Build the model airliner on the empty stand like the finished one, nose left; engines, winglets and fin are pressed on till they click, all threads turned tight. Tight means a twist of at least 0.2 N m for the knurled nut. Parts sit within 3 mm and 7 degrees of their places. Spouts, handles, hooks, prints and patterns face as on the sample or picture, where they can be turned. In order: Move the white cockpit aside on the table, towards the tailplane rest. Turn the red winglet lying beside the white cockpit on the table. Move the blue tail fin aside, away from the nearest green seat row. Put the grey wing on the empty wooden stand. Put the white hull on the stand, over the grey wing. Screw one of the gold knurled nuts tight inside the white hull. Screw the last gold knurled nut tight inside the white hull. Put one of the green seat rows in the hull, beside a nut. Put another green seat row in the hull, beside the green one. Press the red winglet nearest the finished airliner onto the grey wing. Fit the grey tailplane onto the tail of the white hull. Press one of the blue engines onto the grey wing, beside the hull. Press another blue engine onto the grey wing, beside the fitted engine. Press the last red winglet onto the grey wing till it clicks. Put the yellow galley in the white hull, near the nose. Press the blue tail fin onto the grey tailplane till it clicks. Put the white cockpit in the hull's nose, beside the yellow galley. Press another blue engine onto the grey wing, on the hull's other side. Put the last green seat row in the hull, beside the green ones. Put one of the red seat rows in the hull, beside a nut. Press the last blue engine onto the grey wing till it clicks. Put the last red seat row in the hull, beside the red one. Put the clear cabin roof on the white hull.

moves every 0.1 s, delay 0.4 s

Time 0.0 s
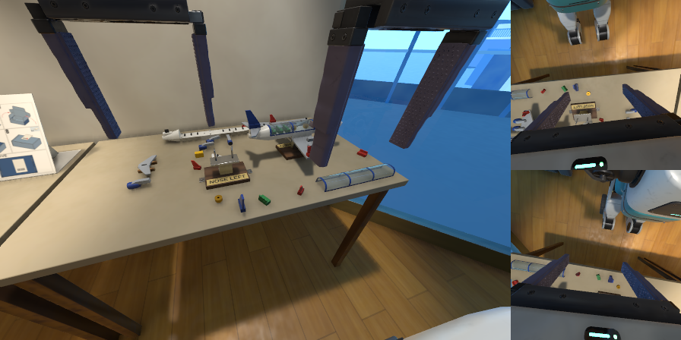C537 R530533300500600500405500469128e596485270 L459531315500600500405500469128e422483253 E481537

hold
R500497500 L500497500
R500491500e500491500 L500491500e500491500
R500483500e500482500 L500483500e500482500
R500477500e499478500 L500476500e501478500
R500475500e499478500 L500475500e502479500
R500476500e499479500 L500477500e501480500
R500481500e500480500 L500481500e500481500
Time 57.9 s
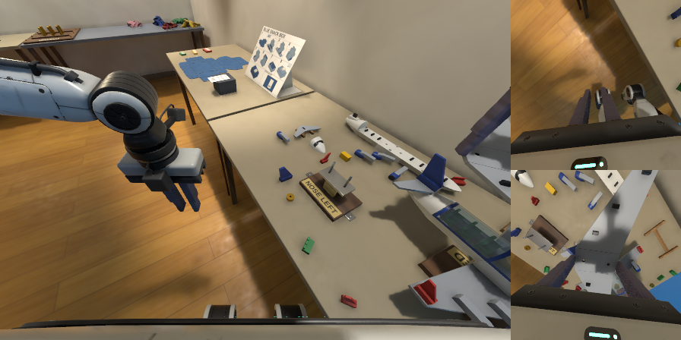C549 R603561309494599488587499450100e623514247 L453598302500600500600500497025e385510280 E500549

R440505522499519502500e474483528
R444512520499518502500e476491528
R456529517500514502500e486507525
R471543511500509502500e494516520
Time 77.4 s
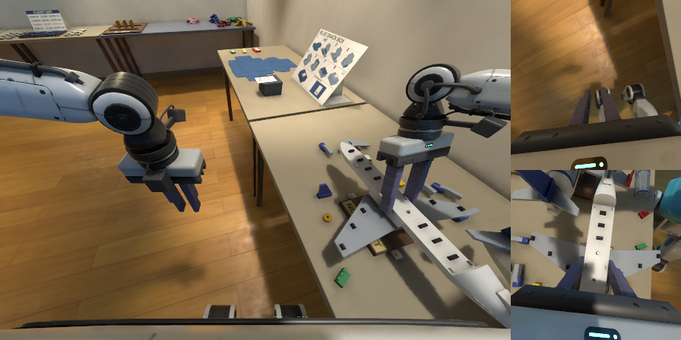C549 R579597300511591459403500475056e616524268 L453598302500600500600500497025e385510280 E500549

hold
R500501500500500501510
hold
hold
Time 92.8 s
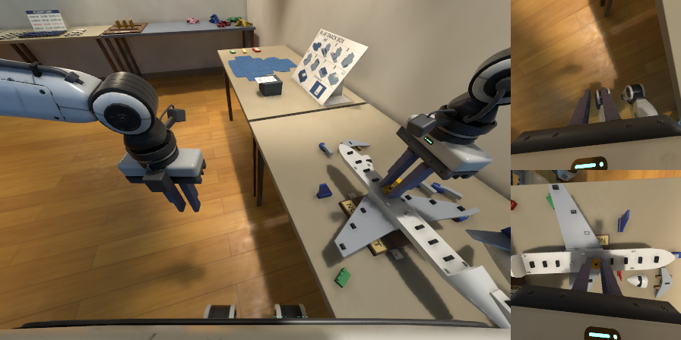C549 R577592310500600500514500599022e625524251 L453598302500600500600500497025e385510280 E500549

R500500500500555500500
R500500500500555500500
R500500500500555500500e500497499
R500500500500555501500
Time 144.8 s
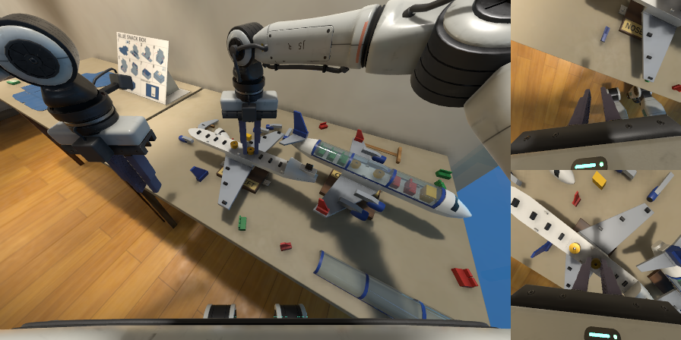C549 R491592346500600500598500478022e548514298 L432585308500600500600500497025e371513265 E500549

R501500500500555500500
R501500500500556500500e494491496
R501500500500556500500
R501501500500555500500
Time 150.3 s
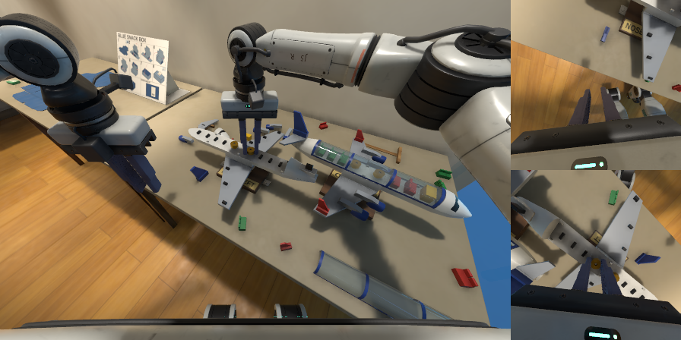C549 R491592346500600500402500518022e551524301 L432585308500600500600500497025e371513265 E500549

R501500500500556500500
R501500500499556500500
R501500500499556500500
R501500500500556500500
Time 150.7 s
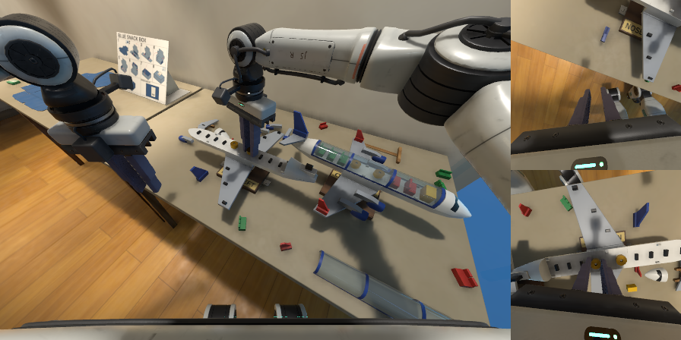C549 R491593346500600500448500586022e551522301 L432585308500600500600500497025e371513265 E500549

R501500500500556500500
R501500500500556500500e497492498
R501500500500556500500
R501500500500555500500
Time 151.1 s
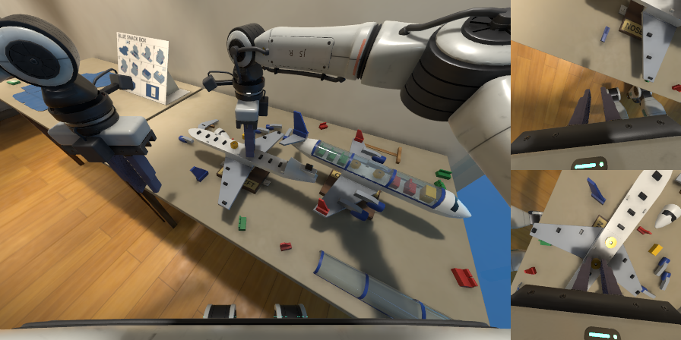C549 R491593346500600500530500595022e550520300 L432585308500600500600500497025e371513265 E500549

R501500500500555500500
R501500500500556500500
R501500500500556500500
R501500500500556500500
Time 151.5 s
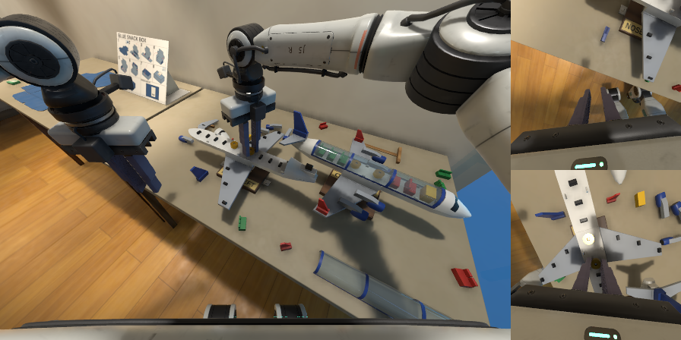C549 R491592346500600500591500541022e549517299 L432585308500600500600500497025e371513265 E500549

R501500500500556500500e496490496
R501500500500555500500
R501500500500555500500
R500500500500555500500
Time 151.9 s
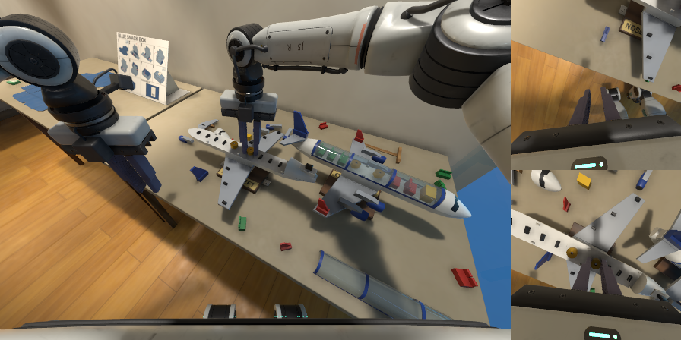C549 R491593346500600500591500459022e548515298 L432585308500600500600500497025e371513265 E500549

R500500500500555500500
R500500500500555500500
R500500500500555500500
R500500500500543500500
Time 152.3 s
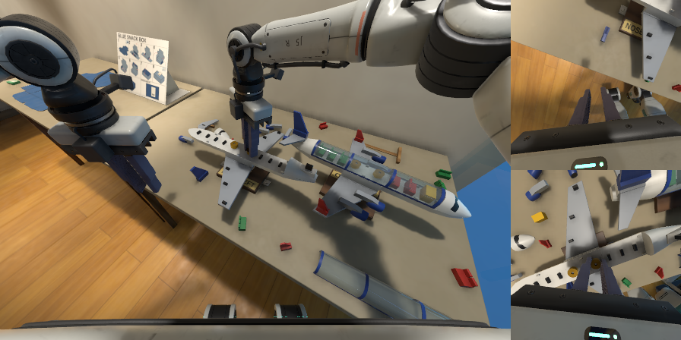C549 R491593346500600500530500405022e545511297 L432585308500600500600500497025e371513265 E500549

R501500500500520500500
hold
hold
R500500500500500500510
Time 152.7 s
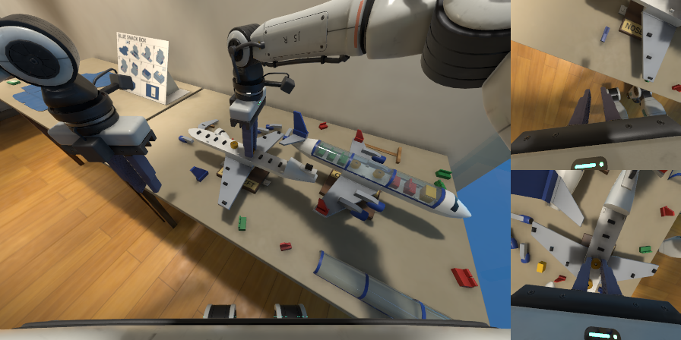C549 R491593346500600500455500411022e543508296 L432585308500600500600500497025e371513265 E500549

R500500500500500500509
hold
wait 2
R500500500
R500500500500496500500
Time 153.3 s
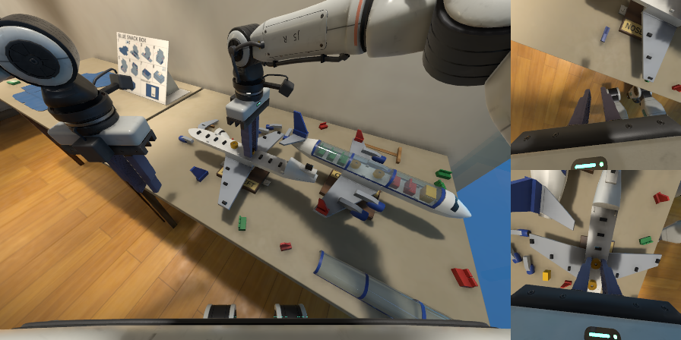C549 R491593346500600500451500413024e543508295 L432585308500600500600500497025e371513265 E500549

R500500500500477500500
R500500500500456500500
R500501500500446500500
R500500500500445500500
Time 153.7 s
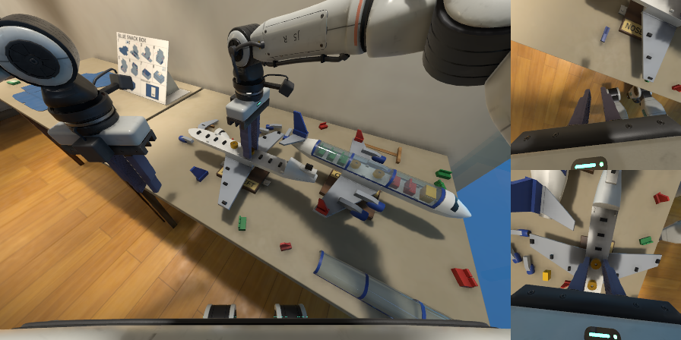C549 R491593346500600500452500412031e543508296 L432585308500600500600500497025e371513265 E500549

R500500500500445500500e504505502
R501500500500445500500
R500500500500445500500
R500501500500445500500
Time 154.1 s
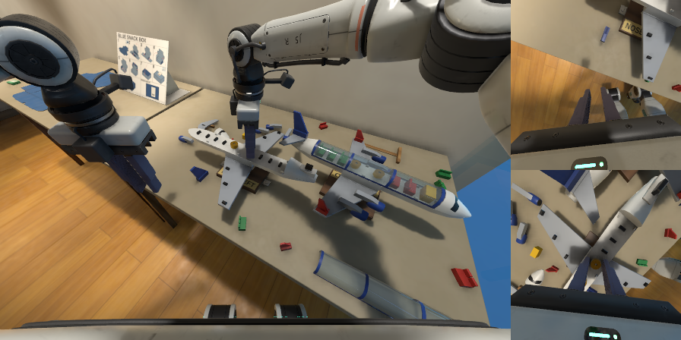C549 R491593346500600500516500401031e546511297 L432585308500600500600500497025e371513265 E500549

R500500500500445500500
R500500500500445501500
R500500500500445501500
R500500500500445500500
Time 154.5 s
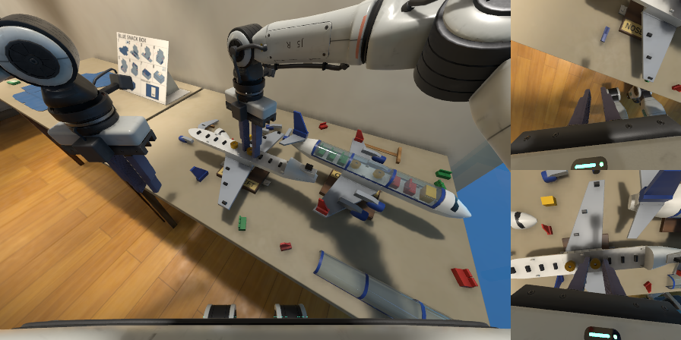C549 R491593346500600500584500446031e547514298 L432585308500600500600500497025e371513265 E500549

R499500500500445500500
R500500500500445500500e501503501
R500500500500445500500
R500500500500445500500
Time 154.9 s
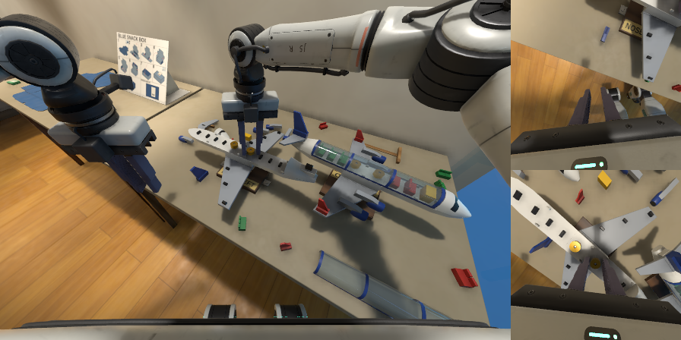C549 R491593346500600500596500528031e549518299 L432585308500600500600500497025e371513265 E500549

R500501500500445500500
R500500500500445500500
R500500500500445500500
R500500500500445500500
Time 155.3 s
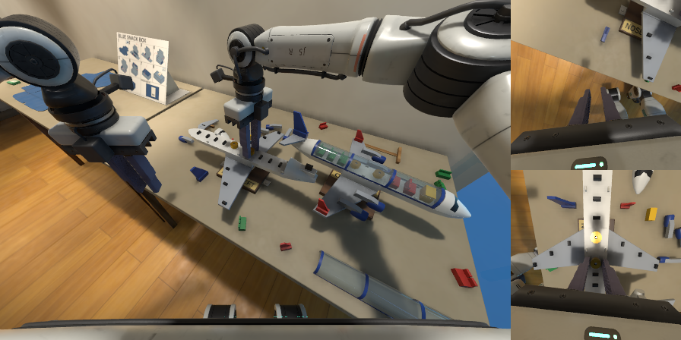C549 R491593346500600500543500590031e550520300 L432585308500600500600500497025e371513265 E500549

R500500500500445500500
R500500500500445500500
R500500500500445500500
R500500500500445500500e500501500
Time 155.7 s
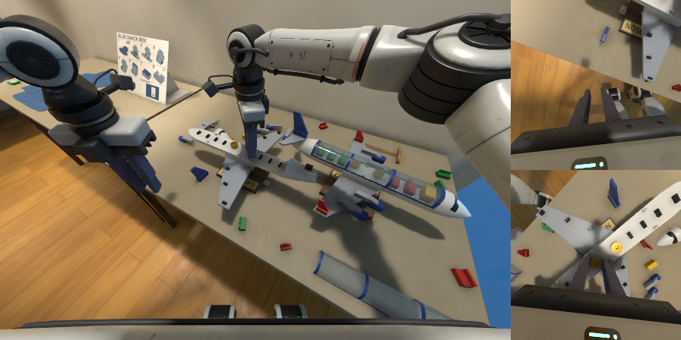C549 R491593346500600500461500592031e551522301 L432585308500600500600500497025e371513265 E500549

R500500500500445500500
R500500500500448500481
R500500500500468500500
hold
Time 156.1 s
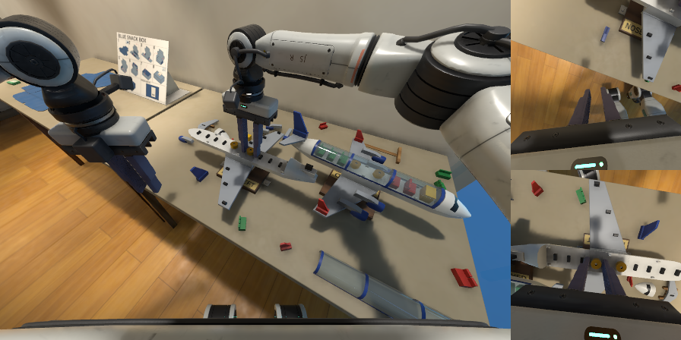C549 R491593346500600500405500532031e551524301 L432585308500600500600500497025e371513265 E500549

R500500500
R500500500500500500500
hold
hold
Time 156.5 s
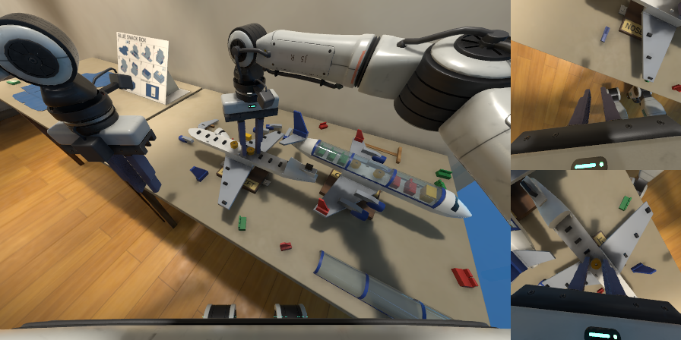C549 R491592346500600500404500473031e551525301 L432585308500600500600500497025e371513265 E500549

hold
R501500500500519499500
R501500500500539499500
R501500500500546499500
R501500500500546500500
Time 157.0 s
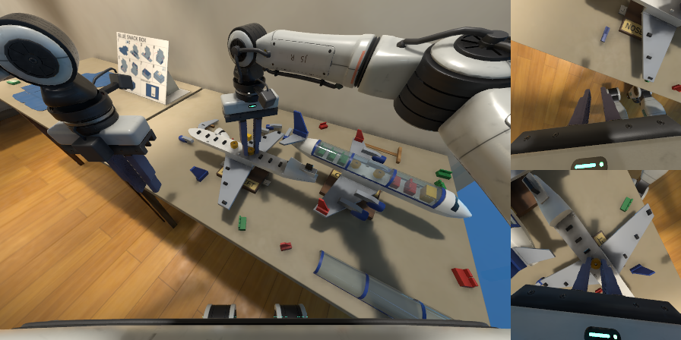C549 R491592346499600500404500473022e551525301 L432585308500600500600500497025e371513265 E500549

R501500500499546500500
R501500500499544500500
R501500500500533500500
R501500500500521500500e498495500
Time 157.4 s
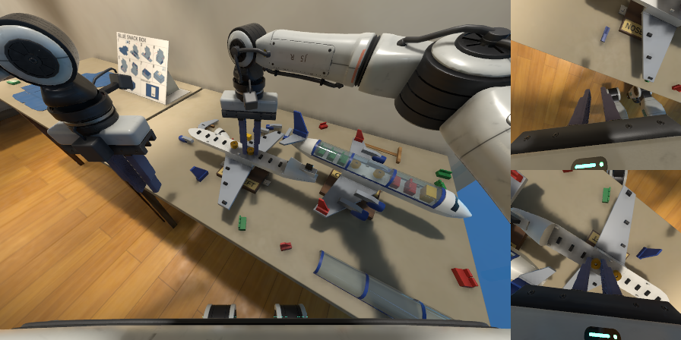C549 R491592346500600500404500528022e551524301 L432585308500600500600500497025e371513265 E500549

R501500500500516500500
R501500500500515500500
R501500500500515500500
R501500500500515500500
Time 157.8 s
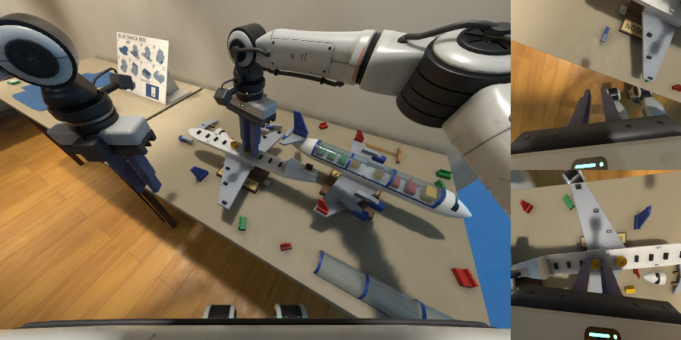C549 R491593346500600500434500575022e551522301 L432585308500600500600500497025e371513265 E500549

R501500500500515500500
R501500500500515500500
R501500500499515500500
R501500500499515500500
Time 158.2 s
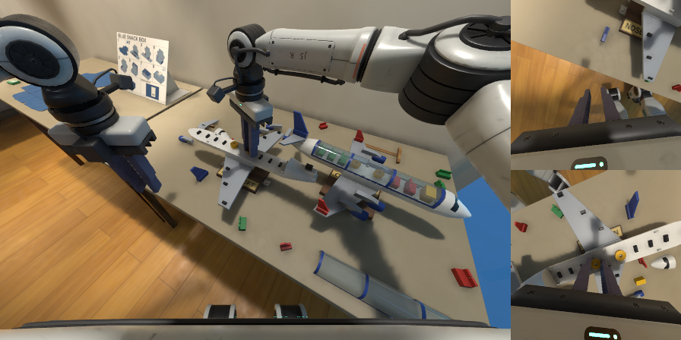C549 R491593346500600500453500588022e551522301 L432585308500600500600500497025e371513265 E500549

R501500500500515500500
R501500500500515500500
R501500500500515500500
R501500500500515500500
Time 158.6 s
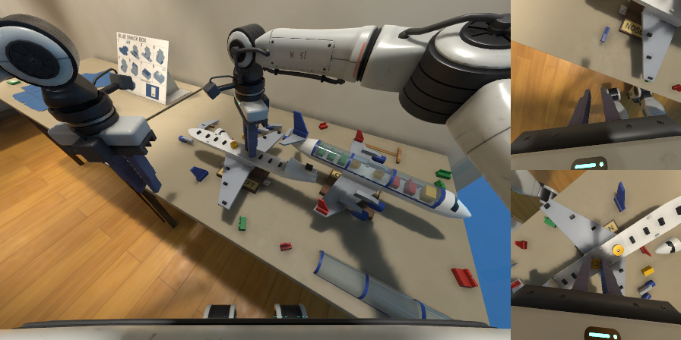C549 R491593346500600500475500597022e550521301 L432585308500600500600500497025e371513265 E500549

R501500500500515500500
R501500500500515500500
R501500500500515500500
R501500500499516500500
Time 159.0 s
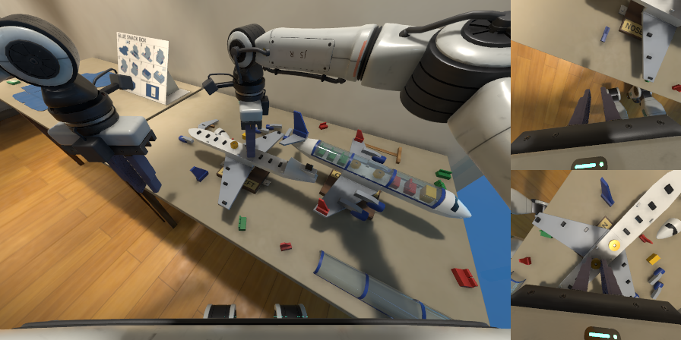C549 R491593346500600500498500600022e550521300 L432585308500600500600500497025e371513265 E500549

R501500500499522500500
R501500500500528500500
R501500500500531500500
R501500500499531500500e498494498
